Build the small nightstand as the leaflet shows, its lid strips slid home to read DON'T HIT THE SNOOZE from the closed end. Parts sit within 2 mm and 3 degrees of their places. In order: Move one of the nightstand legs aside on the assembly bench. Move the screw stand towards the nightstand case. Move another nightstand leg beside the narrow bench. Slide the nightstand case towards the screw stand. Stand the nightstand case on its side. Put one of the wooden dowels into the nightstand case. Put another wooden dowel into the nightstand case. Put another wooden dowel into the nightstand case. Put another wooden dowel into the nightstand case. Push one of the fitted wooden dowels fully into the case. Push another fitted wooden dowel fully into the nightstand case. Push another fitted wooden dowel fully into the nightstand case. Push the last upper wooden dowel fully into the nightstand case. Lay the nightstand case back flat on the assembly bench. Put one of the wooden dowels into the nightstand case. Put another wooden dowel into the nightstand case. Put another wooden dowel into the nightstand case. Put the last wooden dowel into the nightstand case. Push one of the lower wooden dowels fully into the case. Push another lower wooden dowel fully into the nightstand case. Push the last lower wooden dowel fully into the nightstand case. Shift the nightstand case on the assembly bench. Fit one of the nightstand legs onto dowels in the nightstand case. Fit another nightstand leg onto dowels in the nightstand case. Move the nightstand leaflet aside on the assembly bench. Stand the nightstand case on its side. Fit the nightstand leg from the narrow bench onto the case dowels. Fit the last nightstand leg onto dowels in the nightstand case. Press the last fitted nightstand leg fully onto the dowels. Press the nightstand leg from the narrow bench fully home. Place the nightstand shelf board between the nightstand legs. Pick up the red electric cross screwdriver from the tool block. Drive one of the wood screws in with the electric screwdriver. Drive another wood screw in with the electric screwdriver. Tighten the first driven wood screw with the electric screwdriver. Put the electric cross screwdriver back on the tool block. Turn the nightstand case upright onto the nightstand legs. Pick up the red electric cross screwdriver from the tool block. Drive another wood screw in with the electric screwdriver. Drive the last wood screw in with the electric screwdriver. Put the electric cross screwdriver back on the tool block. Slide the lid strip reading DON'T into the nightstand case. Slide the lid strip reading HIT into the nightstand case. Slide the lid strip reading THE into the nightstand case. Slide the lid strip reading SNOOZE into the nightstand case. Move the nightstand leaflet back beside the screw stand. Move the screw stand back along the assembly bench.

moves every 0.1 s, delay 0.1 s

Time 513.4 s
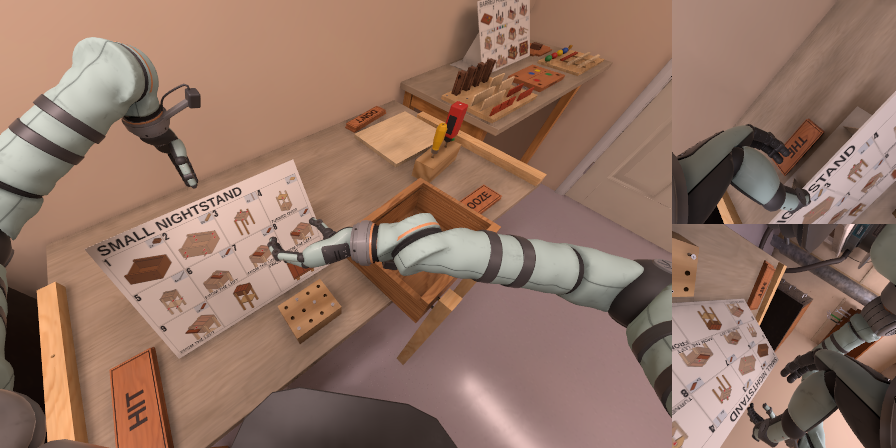C552 R480591317439526574423500436063t513501604i518577605m504578605e595580281 L425589349528586458549450429046t513490605i518432605m504431605e386563290 E508544

L503498498
hold
L503498498
hold
L502498498
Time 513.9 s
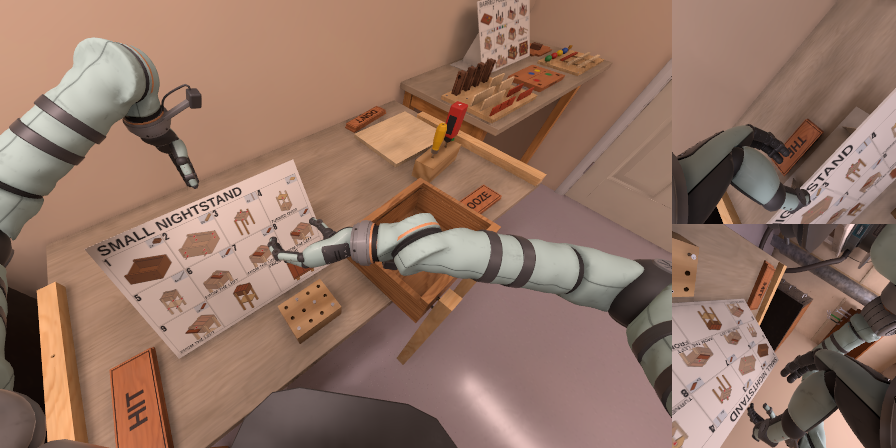C552 R480591317439526574423500436063t513501604i518577605m504578605e595580281 L426589348528586458549450429046t513490605i518432605m504431605e386563291 E508544

hold
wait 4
L500499499
hold
hold
hold
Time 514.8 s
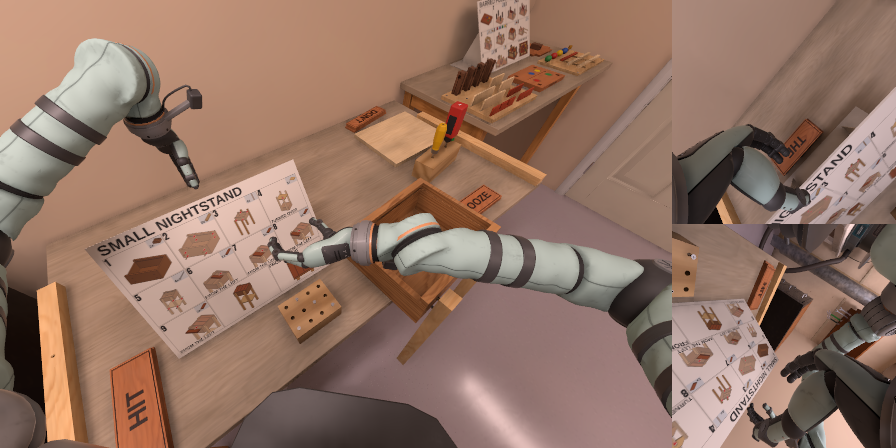C552 R480591317439526574423500436063t513501604i518577605m504578605e595580281 L426589348528586458549450429046t513490605i518432605m504431605e386563291 E508544

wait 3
L505509493
L509520487
L509521487500501500500
L507517489
L506513492e502514497
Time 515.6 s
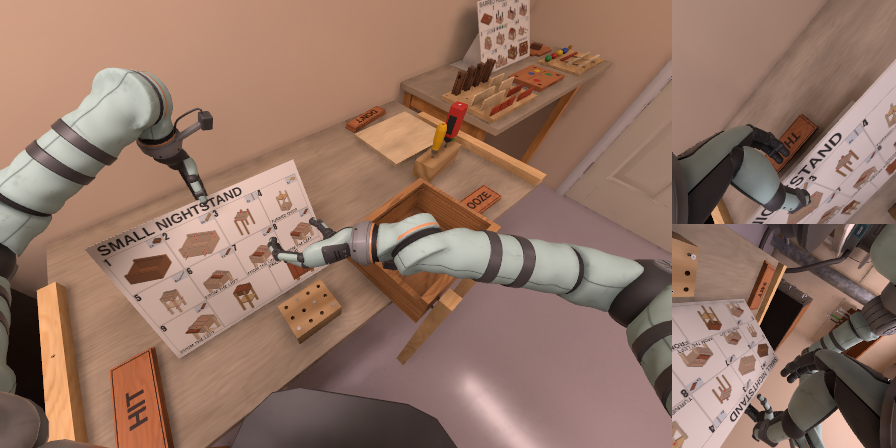C552 R480591317439526574423500436063t513501604i518577605m504578605e595580281 L429597344528586458549450429046t513490605i518432605m504431605e385567288 E508544

L505509494
L503504496
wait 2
Lt500497500i500503500m500503500
Lt500495500i500505500m500505500
Li500505500m500505500
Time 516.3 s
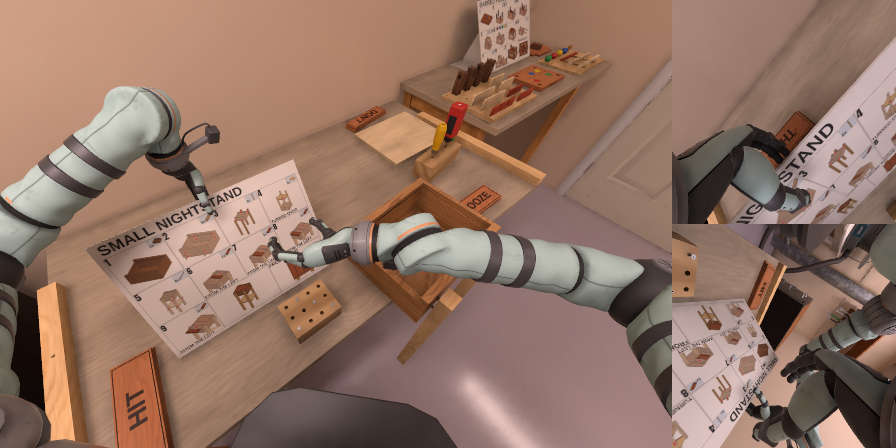C552 R480591317439526574423500436063t513501604i518577605m504578605e595580282 L430601342528586458549450429045t513489605i518432605m504432605e385571287 E508544

Lt500495500i500505500m500505500
Lt500495500i500505500m500505500
Li500505500m500505500
Lt499495500i500505500m500505500
Lt499495500i500505500m500505500
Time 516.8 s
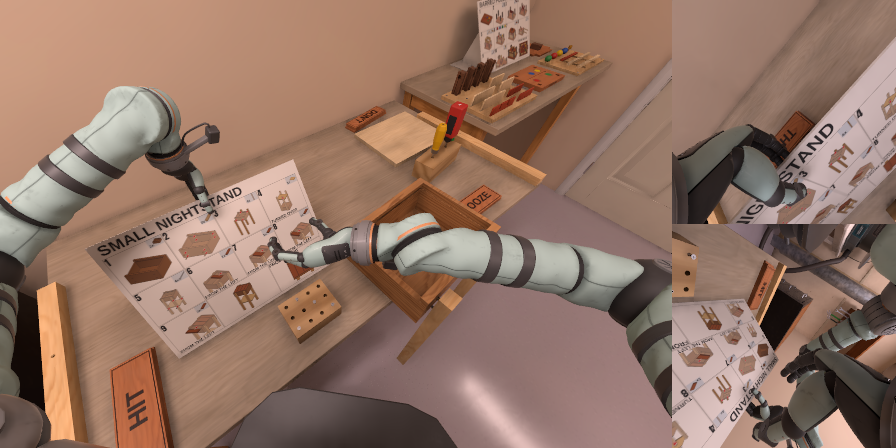C552 R480591317439526574423500436063t513501604i518577605m504578605e595580281 L430601342528586458549450429029t513482605i518440605m504440605e385571287 E508544

Lt500495500i500505500m500505500
Lt500495500i500505500m500505500
Lt500495500i500505500m500505500
Lt500494500i500505500m500505500
Lt500494500i500505500m500505500
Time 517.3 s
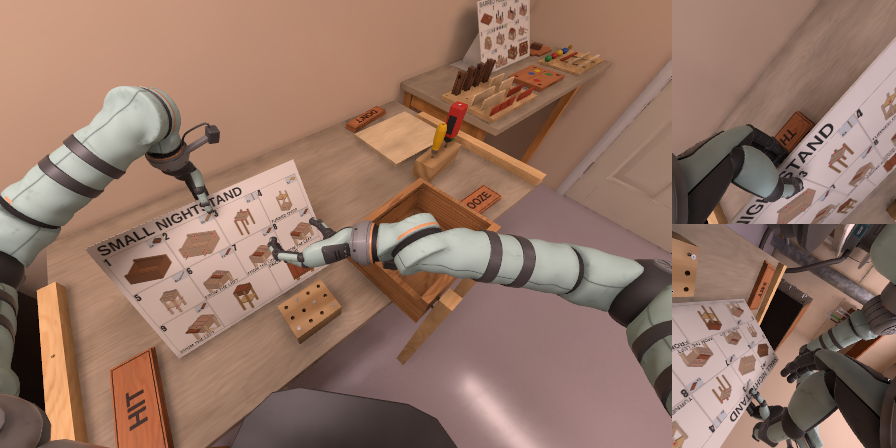C552 R480591317439526574423500436063t513501604i518577605m504578605e595580281 L430601342528586458549450429013t513474605i518449605m504449605e385571287 E508544

Lt500494500i500505500m500505500
Lt500494500i500505500m499505500
Lt500498500i500505500m499505500
Lt500494498i499502499m500501499
Lt502484493i499508496m501503497
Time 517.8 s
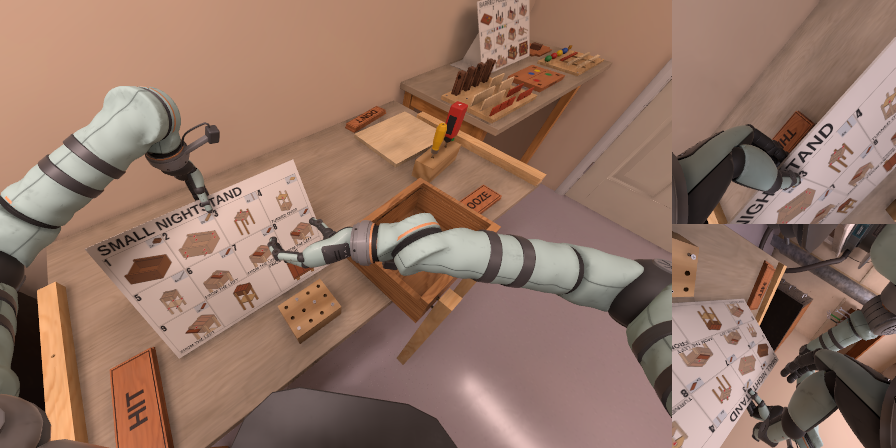C552 R480591317439526574423500436063t513501604i518577605m504578605e595580282 L430601342528586458549450429001t513469606i518455606m503455606e385571287 E508544

Lt503472486i498515492m501507495
Lt504468481i498520488m501510494
Lt504470482
L501497499m499510495
L501487499t504470483i497520489
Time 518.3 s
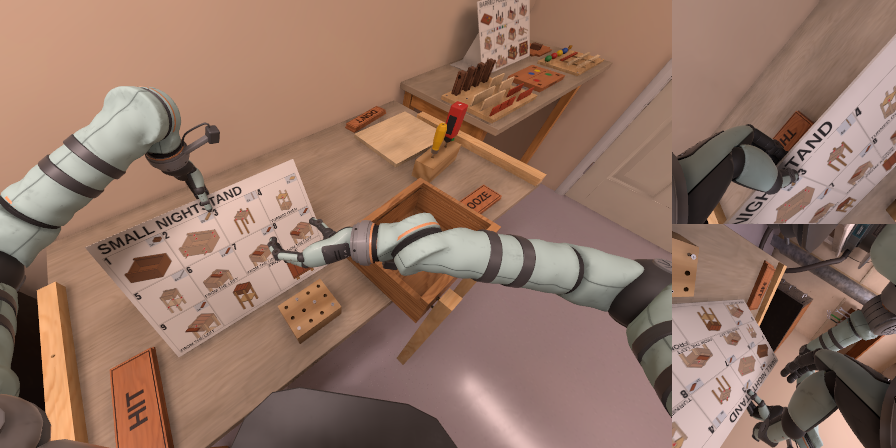C552 R480591317439526574423500436063t513501604i518577605m504578605e595580282 L430601342528586458549450429000t513465604i518456605m506456604e385571287 E508544

L500476499m499511494
L500471499
L501473498
L501483498
L501492499
